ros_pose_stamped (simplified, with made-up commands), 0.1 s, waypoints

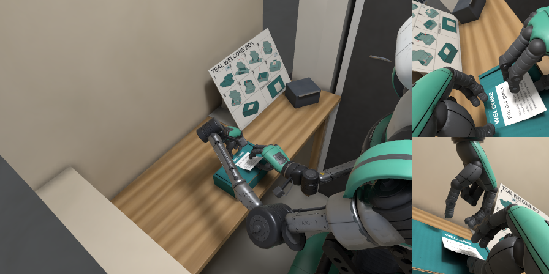R 429 -24 89, 70 -14 -70, 64 -32 70, 19, tips 15 28 124, 23 62 126, 7 62 125, -10 40 66, -21 39 60. L 505 -10 109, 0 0 -100, -3 100 0, 33, tips 15 -23 124, 24 -71 125, 7 -71 125, -10 -40 66, -21 -40 60. Base. Camera 108 590 910, 47 -54 -70, -82 -55 -13
right_pose: {position: {x: 0.4292, y: -0.0235, z: 0.0888}, orientation: {x: 0.767, y: 0.512, z: 0.271, w: 0.275}}
right_gripper: {position: 0.0191}
right_thumb: {thumb_x: 0.0153, thumb_y: 0.0282, thumb_z: 0.1245}
right_index: {index_x: 0.0233, index_y: 0.0622, index_z: 0.1256}
right_middle: {middle_x: 0.0068, middle_y: 0.0625, middle_z: 0.1252}
right_ring: {ring_x: -0.0100, ring_y: 0.0399, ring_z: 0.0659}
right_little: {little_x: -0.0212, little_y: 0.0387, little_z: 0.0600}
left_pose: {position: {x: 0.5049, y: -0.0100, z: 0.1090}, orientation: {x: 0.013, y: -1.000, z: 0.001, w: 0.002}}
left_gripper: {position: 0.0332}
left_thumb: {thumb_x: 0.0151, thumb_y: -0.0226, thumb_z: 0.1243}
left_index: {index_x: 0.0237, index_y: -0.0710, index_z: 0.1254}
left_middle: {middle_x: 0.0066, middle_y: -0.0707, middle_z: 0.1253}
left_ring: {ring_x: -0.0096, ring_y: -0.0400, ring_z: 0.0662}
left_little: {little_x: -0.0210, little_y: -0.0395, little_z: 0.0595}
base: {forward: 0.0000, left: 0.0000, turn_left: 0.000}

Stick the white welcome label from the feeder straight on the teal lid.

right_pose: {position: {x: 0.4298, y: -0.0230, z: 0.0884}, orientation: {x: 0.767, y: 0.513, z: 0.271, w: 0.275}}
right_gripper: {position: 0.0197}
right_thumb: {thumb_x: 0.0142, thumb_y: 0.0280, thumb_z: 0.1245}
right_middle: {middle_x: 0.0068, middle_y: 0.0625, middle_z: 0.1251}
right_ring: {ring_x: -0.0100, ring_y: 0.0408, ring_z: 0.0651}
right_little: {little_x: -0.0209, little_y: 0.0386, little_z: 0.0600}
left_pose: {position: {x: 0.4984, y: -0.0299, z: 0.0761}, orientation: {x: 0.012, y: -1.000, z: 0.002, w: 0.002}}
left_gripper: {position: 0.0331}
left_thumb: {thumb_x: 0.0153, thumb_y: -0.0226, thumb_z: 0.1244}
left_index: {index_x: 0.0236, index_y: -0.0702, index_z: 0.1250}
left_middle: {middle_x: 0.0067, middle_y: -0.0704, middle_z: 0.1257}
left_little: {little_x: -0.0207, little_y: -0.0395, little_z: 0.0597}
base: {forward: -0.0001, left: 0.0000, turn_left: 0.001}
